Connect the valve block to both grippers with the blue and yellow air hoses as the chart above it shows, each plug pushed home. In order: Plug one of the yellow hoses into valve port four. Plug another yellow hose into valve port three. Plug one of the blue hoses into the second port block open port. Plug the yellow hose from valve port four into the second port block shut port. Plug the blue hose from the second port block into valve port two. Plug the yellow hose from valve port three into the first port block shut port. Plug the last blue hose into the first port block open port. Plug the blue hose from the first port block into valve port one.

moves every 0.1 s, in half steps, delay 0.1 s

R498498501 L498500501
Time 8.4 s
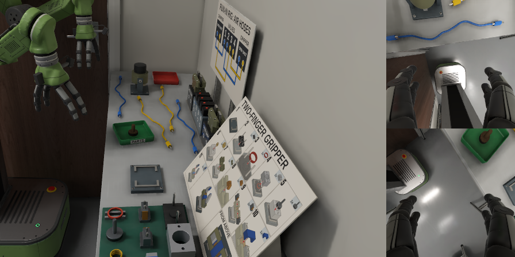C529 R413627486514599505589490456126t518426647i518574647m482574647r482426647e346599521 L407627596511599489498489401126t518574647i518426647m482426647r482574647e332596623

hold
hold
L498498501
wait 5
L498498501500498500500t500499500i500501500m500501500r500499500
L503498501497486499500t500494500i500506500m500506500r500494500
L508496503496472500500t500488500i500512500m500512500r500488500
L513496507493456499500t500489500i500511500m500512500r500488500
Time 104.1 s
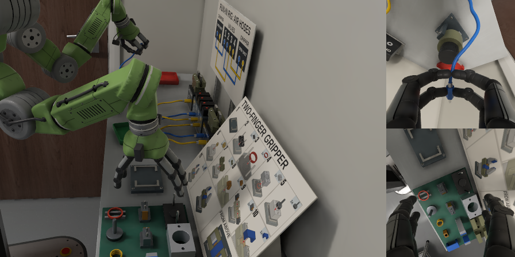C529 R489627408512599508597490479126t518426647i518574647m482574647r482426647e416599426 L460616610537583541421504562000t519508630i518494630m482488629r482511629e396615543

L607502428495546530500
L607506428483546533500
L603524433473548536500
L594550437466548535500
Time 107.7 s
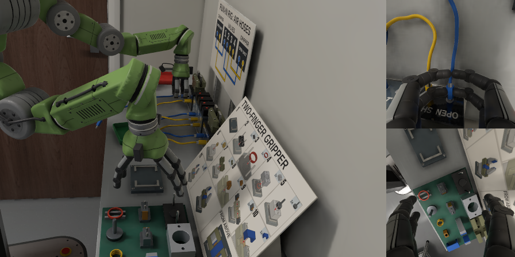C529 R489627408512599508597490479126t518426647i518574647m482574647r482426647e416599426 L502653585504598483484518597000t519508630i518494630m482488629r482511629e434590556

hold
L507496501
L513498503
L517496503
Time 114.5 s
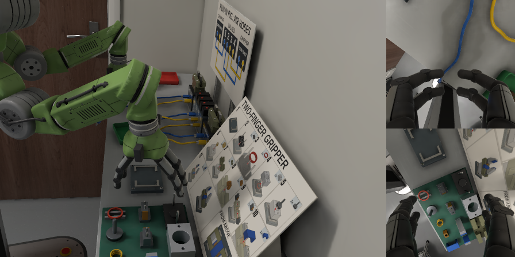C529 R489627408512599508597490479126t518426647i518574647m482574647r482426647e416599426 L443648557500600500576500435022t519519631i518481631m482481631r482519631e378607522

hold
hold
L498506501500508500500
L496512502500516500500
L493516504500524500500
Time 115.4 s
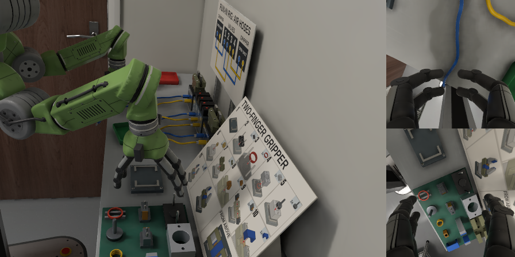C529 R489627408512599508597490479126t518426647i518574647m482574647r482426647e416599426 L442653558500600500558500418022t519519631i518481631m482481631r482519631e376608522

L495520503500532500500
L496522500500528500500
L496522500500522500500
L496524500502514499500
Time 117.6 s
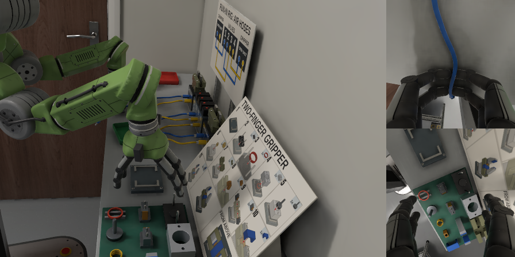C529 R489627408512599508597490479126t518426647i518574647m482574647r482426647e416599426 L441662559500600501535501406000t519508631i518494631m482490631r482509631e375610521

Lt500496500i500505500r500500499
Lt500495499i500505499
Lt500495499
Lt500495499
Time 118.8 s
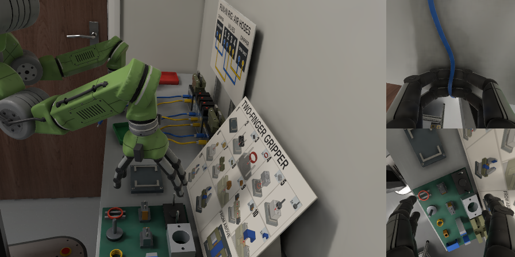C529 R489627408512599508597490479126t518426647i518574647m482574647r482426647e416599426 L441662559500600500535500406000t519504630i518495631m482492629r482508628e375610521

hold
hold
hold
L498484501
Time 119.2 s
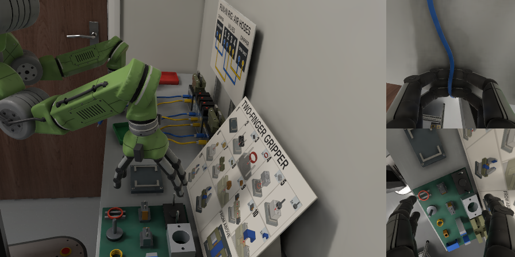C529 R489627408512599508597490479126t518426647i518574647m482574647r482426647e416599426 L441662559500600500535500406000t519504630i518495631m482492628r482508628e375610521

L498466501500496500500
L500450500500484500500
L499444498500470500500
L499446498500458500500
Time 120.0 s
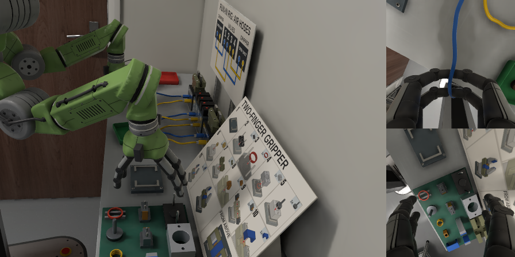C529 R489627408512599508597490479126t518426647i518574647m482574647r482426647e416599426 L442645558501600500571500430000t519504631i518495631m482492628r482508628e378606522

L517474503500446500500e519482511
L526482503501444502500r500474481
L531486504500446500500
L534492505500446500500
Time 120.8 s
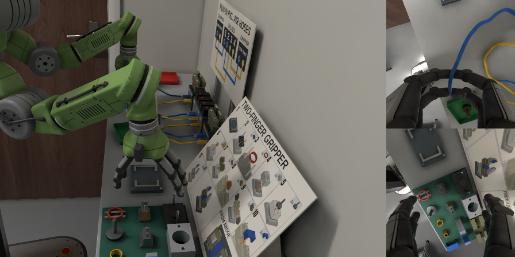C529 R489627408512599508597490479126t518426647i518574647m482574647r482426647e416599426 L453640560499600500600501497000t519504631i518495631m482493628r482508628e390604528

L512500501502482499500
L505498502
L503498501
L500498500499500498500
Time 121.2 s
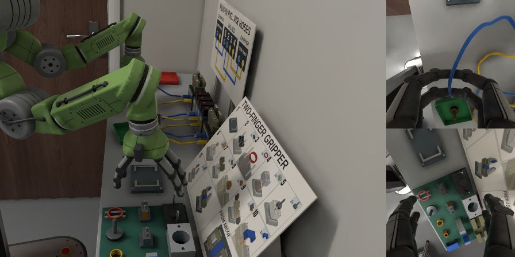C529 R489627408512599508597490479126t518426647i518574647m482574647r482426647e416599426 L456640561500600500600500508000t519504631i518495631m482493628r482508628e391605529

L497500499
Le488458495
hold
hold
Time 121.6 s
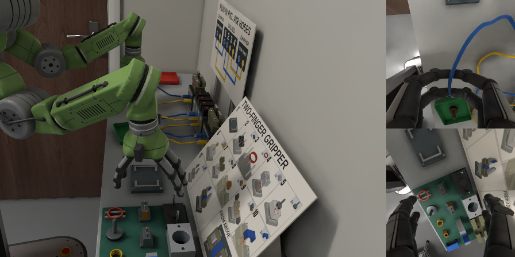C529 R489627408512599508597490479126t518426647i518574647m482574647r482426647e416599426 L456640560500600500600500508000t519504631i518495631m482493628r482508628e391605529

hold
L498512505
L497528513500498500500e499510503
L496544520500496500500e496512502
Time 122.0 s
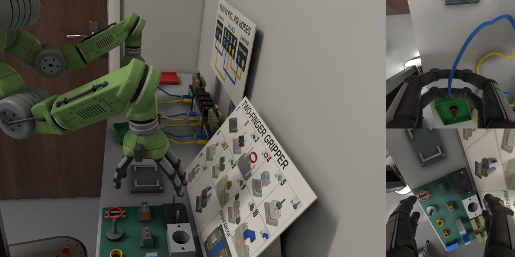C529 R489627408512599508597490479126t518426647i518574647m482574647r482426647e416599426 L456642561500600500600500508000t519504631i518495631m482493628r482508628e391606529

L496554522500496500500e496516502
L496558524500494500500
L496558524
L498550519502496499500
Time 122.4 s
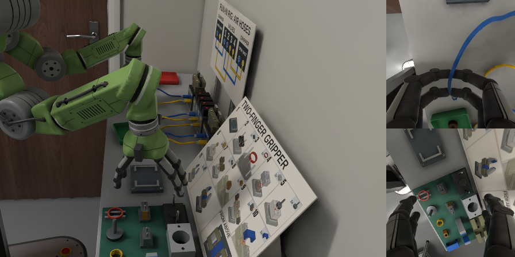C529 R489627408512599508597490479126t518426647i518574647m482574647r482426647e416599426 L456653566499600499599501512000t519504631i518495631m482493628r482508628e391610530

L498540514
L496526511
L497516508
L497508504
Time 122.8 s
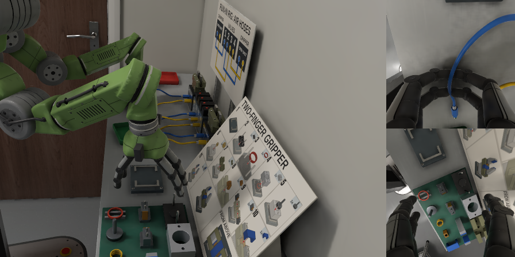C529 R489627408512599508597490479126t518426647i518574647m482574647r482426647e416599426 L456661569500600500599500513000t519504631i518495631m482493628r482507628e391613530

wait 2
Li500529475m500526481
Lt499488489i500521483m500518488r500482488
Lt499503498i500502495m500502498r500498498
Lt500513500i500487500m500490502r500510502
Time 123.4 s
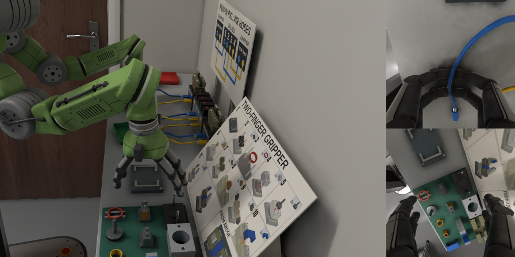C529 R489627408512599508597490479126t518426647i518574647m482574647r482426647e416599426 L456662569500600500599500513000t518505630i518496630m482492629r482508628e391613530

Lt500513501i500485501m500488502r500512502
Lt500511501m500488502r500512502
Lt500504500m500494501r500505501
Lm500499500
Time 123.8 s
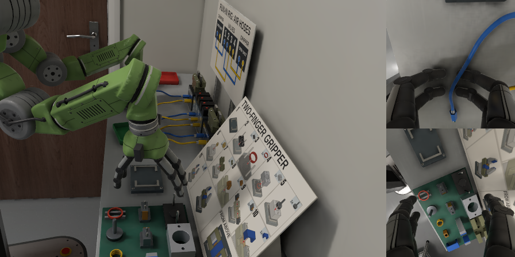C529 R489627408512599508597490479126t518426647i518574647m482574647r482426647e416599426 L456662569500600500599500513021t518519631i518482631m482480631r482520630e391613530

Lr500499500
hold
hold
hold
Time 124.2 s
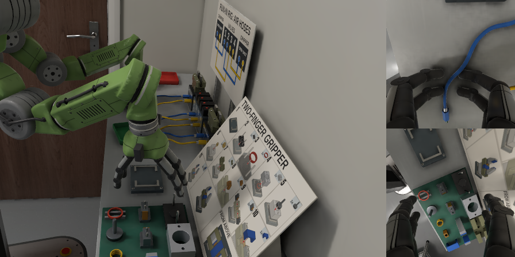C529 R489627408512599508597490479126t518426647i518574647m482574647r482426647e416599426 L456662569500600500599500513022t518519630i518481631m482480631r482519631e391613530

hold
hold
hold
hold
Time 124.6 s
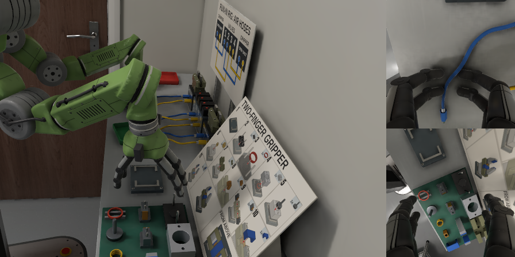C529 R489627408512599508597490479126t518426647i518574647m482574647r482426647e416599426 L456662569500600500599500513022t518519630i518481631m482480631r482519630e391613530

L495494485500496500500
L489488470500494500500
L489482452500492500500
L493476441500490500500
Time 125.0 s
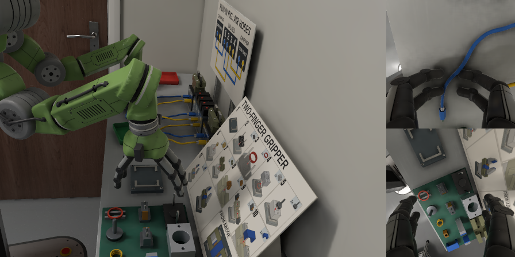C529 R489627408512599508597490479126t518426647i518574647m482574647r482426647e416599426 L455660565500600500599500516022t518519630i518481631m482480631r482519630e388613528

L499476445500490500500
L503480456500492500500
L503488470
L502492481
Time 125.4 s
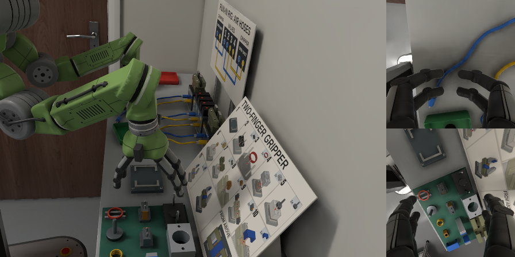C529 R489627408512599508597490479126t518426647i518574647m482574647r482426647e416599426 L455656555500600501598500522022t518519630i518481631m482480631r482519630e386612525

L498496492
L498496496
hold
hold
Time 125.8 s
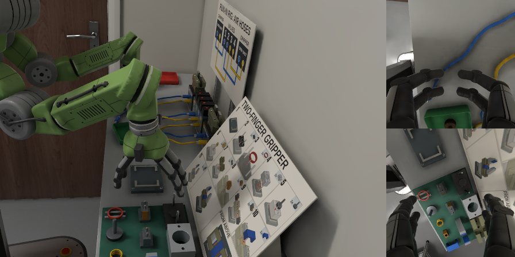C529 R489627408512599508597490479126t518426647i518574647m482574647r482426647e416599426 L455655553500600501598500522022t518519630i518481631m482480631r482519630e386612525

hold
L490500489500510500500
L483500479500520500500
L476498470497532499500
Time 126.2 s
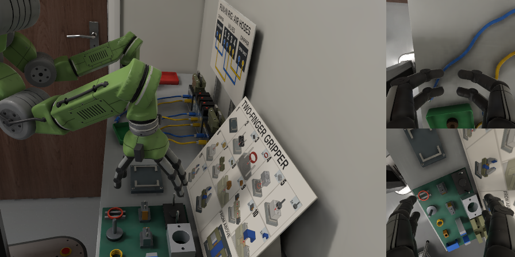C529 R489627408512599508597490479126t518426647i518574647m482574647r482426647e416599426 L454655551500600501599500515022t518519630i518481631m482480631r482519630e384612524

L472496467497538499500
L475498468500536500500
L479500470500530500500
L482500478500518500500
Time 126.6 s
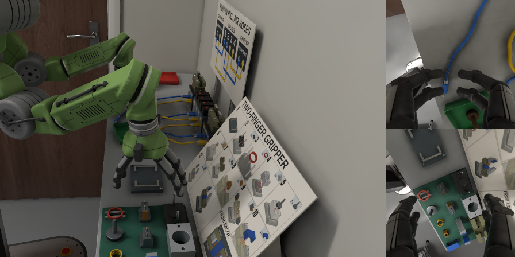C529 R489627408512599508597490479126t518426647i518574647m482574647r482426647e416599426 L449655544500600500600500490022t518519630i518481631m482480631r482519630e378611522

L486500485
L491498491
hold
hold
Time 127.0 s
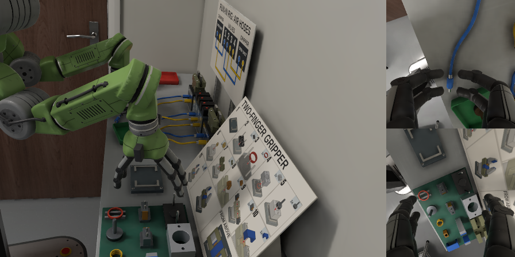C529 R489627408512599508597490479126t518426647i518574647m482574647r482426647e416599426 L447655542500600500599500488022t518519630i518481631m482480631r482519630e375611521

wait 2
L497512499500504500500
L497524499500508500500
L497530499498508501500
L498528501
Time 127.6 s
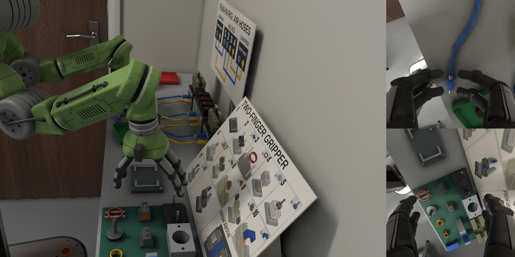C529 R489627408512599508597490479126t518426647i518574647m482574647r482426647e416599426 L447658542500600500599500484022t518519630i518481631m482480631r482519630e375613521

L498522501
L498516501
L498508501
hold
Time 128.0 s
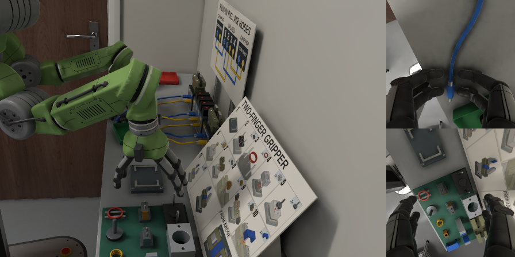C529 R489627408512599508597490479126t518426647i518574647m482574647r482426647e416599426 L447662542500600499599500483022t518519630i518481630m482481630r482519630e375614521

hold
Lt500498500i500502500m500503500r500497500
Lt500495500i500505500m500505500r500495500
hold
Li500504500m500505500r500495500
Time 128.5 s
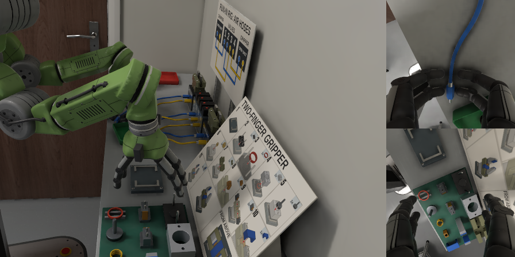C529 R489627408512599508597490479126t518426647i518574647m482574647r482426647e416599426 L447662542500600500599500483016t518516630i518484630m482484630r482516630e375614521

Lt500497501i500504501m500505501r500496501
Li500504500m500500501r500501500
Lt500497500i500505500m500499500r500501500
L497504499t500496500i500505500
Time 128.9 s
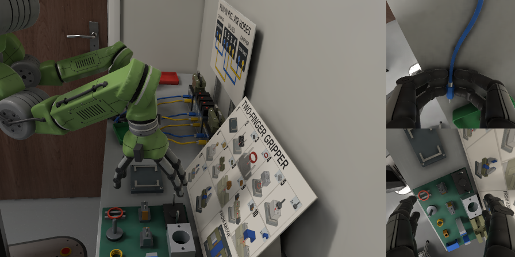C529 R489627408512599508597490479126t518426647i518574647m482574647r482426647e416599426 L447662542500600499599500483007t518512631i518489630m482486631r482514631e375614521

Li500505500
Lt500496500i500505500
L496504500500500500500t500496500i500505500
Lt500497498i500506497m500506498r500495498
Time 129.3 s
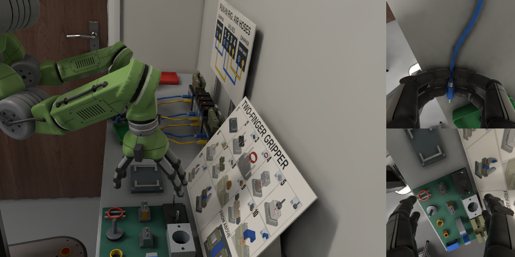C529 R489627408512599508597490479126t518426647i518574647m482574647r482426647e416599426 L447662542500600500599500483003t518510631i518491631m482485631r482515631e375614521

Lt500490492i500517488m500517490r500483490
L497504499t500483487i500526479m500526482r500474482
Lt500481486i500527477m500527479r500472479
Lt500483487i500526479m500526481r500474481
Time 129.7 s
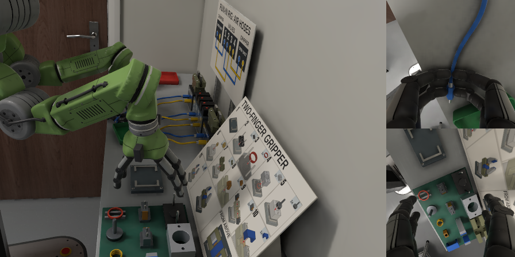C529 R489627408512599508597490479126t518426647i518574647m482574647r482426647e416599426 L447662542500600500599500483000t518509629i518494629m482488629r482512629e374614521

Lt500485489i500523483m500523485r500478485
Lt500486490i500522484m500521487r500479487
Lt500485490m500522487
Lt500485489i500523483m500523486r500478486
Lt500484489i500524482m500523485r500477485
L497488504502498499500t500483488i500525481m500524484r500477484
L497460508501494497500i500525480m500524483r500476483
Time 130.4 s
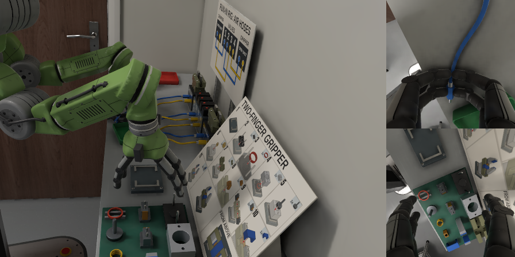C529 R489627408512599508597490479126t518426647i518574647m482574647r482426647e416599426 L447662542500600499599500483000t518509630i518493630m482489629r482511629e374614521

L503432514502482490500t500482487i500526479m500525482r500475482
L509416518506462477500t500482486i500527478m500526481r500475481
L515418517507448465500r500474481
L529430517504446460500t500481486m500527480r500473480
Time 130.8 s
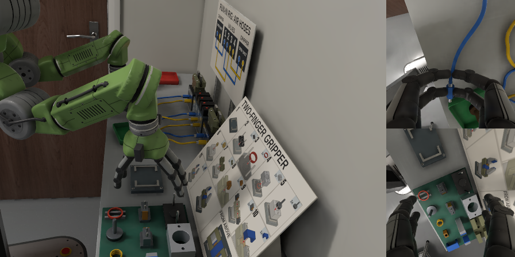C529 R489627408512599508597490479126t518426647i518574647m482574647r482426647e416599426 L449648545511599504599489502000t519508630i518494630m482489629r482511629e372612520

L540448518501446457500
L551462517496446457500i500528478
L560474517489444461500
L566484516483444466500
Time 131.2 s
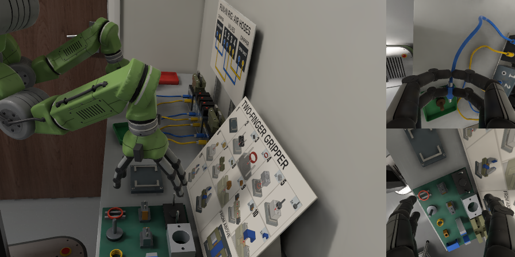C529 R489627408512599508597490479126t518426647i518574647m482574647r482426647e416599426 L458638549537592513584461539000t519508630i518494630m482488629r482511629e372617520

L571492516476442474500t500481485i500528477
L574498514470442484500
L574500514462444496500
L572502515459446507500
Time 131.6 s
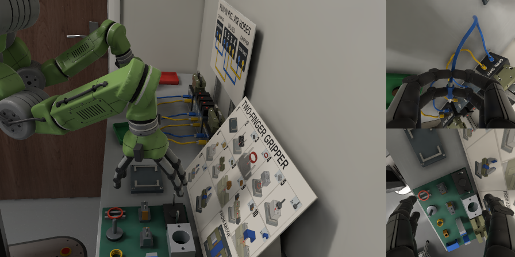C529 R489627408512599508597490479126t518426647i518574647m482574647r482426647e416599426 L474637552545588513553461575000t519508630i518494630m482488629r482511629e384619524

L570504514460450518500
L567510513460452527500
L566516512462452530500
L563526509466452535500
